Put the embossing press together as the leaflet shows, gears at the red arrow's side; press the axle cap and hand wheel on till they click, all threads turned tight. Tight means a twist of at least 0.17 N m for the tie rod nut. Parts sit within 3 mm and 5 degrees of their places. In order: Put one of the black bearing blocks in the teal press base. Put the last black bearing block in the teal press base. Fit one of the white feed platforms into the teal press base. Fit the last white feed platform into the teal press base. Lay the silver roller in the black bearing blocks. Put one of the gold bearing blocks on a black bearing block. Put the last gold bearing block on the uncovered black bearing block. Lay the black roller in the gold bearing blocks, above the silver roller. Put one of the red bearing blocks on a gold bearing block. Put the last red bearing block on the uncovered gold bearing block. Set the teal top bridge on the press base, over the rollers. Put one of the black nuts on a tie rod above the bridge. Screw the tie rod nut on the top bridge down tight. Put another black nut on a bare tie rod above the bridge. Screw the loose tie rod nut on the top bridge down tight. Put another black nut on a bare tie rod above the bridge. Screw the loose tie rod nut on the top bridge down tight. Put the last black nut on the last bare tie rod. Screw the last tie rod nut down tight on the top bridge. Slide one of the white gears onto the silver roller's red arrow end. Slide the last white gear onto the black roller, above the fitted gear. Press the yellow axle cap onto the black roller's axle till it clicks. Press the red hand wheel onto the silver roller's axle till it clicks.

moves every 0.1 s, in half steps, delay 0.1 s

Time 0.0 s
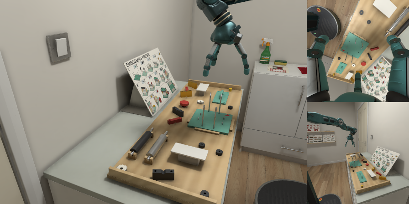C524 R562557441500600500408500540148t500416653i573542653m427542653e608480456

hold
Rt500506500i495497500m505497500
Rt500512500i490494500m510494500
Rt500511500i490494500m510494500
Rt500509500i491495500m509495500
Rt500506500i491495500m509495500
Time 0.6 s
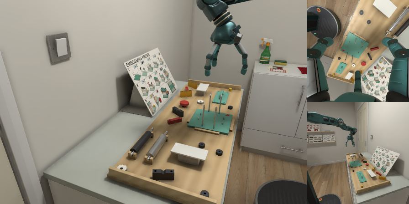C524 R562557441500600500408500540126t500428653i562536653m438536653e608480456

Rt500505500i491495500m509495500
Rt500505500i491495500m509495500
Rt500507500i491495500m509495500
Rt500508500i490495500m510495500
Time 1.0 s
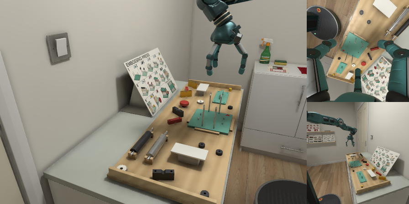C524 R562557441500600500408500540105t500435653i551530653m449530653e608480456

Rt500508500i490494500m510494500
Rt500508500i490494500m510494500
Rt500508500i490494500m510494500
Rt500508500i490494500m510494500
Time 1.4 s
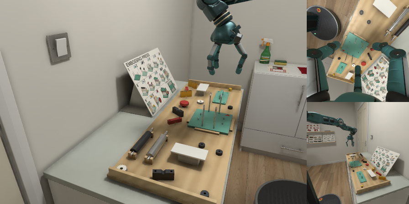C524 R562557441500600500408500540081t500446653i540523653m460523653e608480456

Rt500508500i489494500m511494500
Rt500511500i489494500m511494500
Rt500512500i490494500m510494500
Rt500512500i495497500m505497500
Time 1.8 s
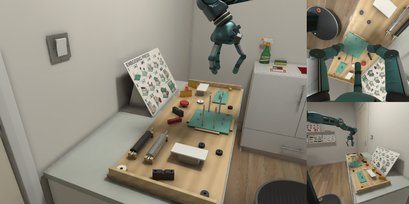C524 R562557441500600500408500540054t500458653i527516653m473516653e608480456

Rt500513499i496498499m504498499
Rt500504499i494497498m506497498
Rt500512496i483490493m517490493
Rt500504500i500500501m500500501
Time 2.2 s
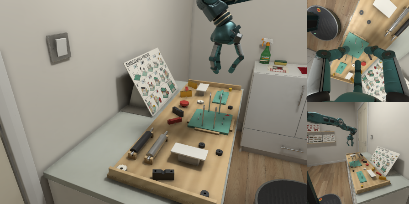C524 R562557441500600500408500540034t500469652i520511651m480511651e608480456

Rt500507499i495497498m505497498
Rt500512496i490494494m510494494
Rt500499501i506503501m494503501
Rt500496502
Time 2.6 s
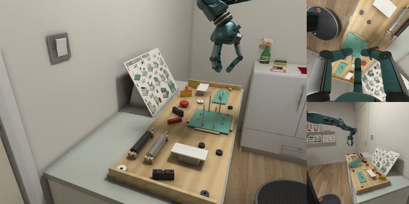C524 R562557441500600500408500540015t500480649i512507647m488507647e608480456

Ri512507505m488507505
hold
hold
hold
R497500508500502500500
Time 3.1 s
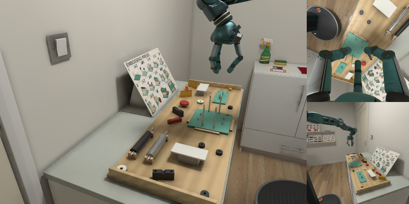C524 R562557441500600500408500540037t500473652i523513652m477513652e608480456

R494502524500508500500
R490504543502516502500
R483506567502524502500
R481506591502530502500
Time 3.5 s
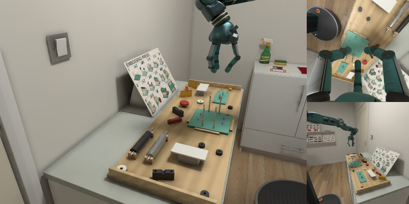C524 R560558445500600501411499546037t500473652i523513652m477513652e608480459

R483510611502536502500
R485510629502544504500
R494512648504550502500e517528592
R502510665504556502500e527540597
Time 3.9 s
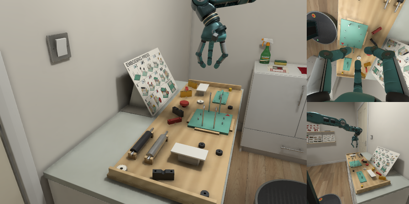C524 R556560473498600503431497572037t500473652i523513652m477513652e609486479

R517512674504560502500e534536604
R534510684504562502500e540532608
R552512686502564502500
R568512685502568502500
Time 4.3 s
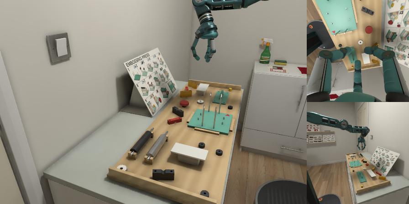C524 R562562513499600506471494595038t500473652i523513652m477513652e618493503

R585510681502568502500
R600508670500566502500
R613508658500566502500
R621508642500564500500
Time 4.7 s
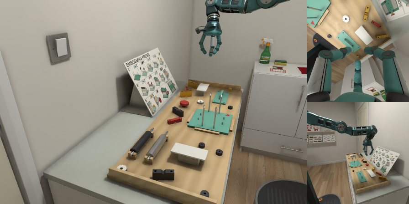C524 R582564552501600505522495597038t500473652i523513652m477513652e636501523

R625508625498560500500
R624506607498556502500
R620504588498550502500
R610502571498544502500
